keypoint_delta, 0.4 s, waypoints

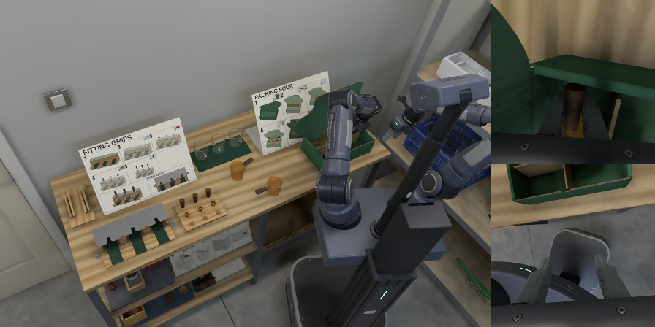R 652 1191 1145, -26 96 9, 88 20 43, 50. L 582 1407 1404, -16 94 29, 47 33 -82, 19. Base. Camera 2323, 4 77 64, 100 -5 0

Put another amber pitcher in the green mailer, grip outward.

R500500500 L500513500506506488492496512 B500500500
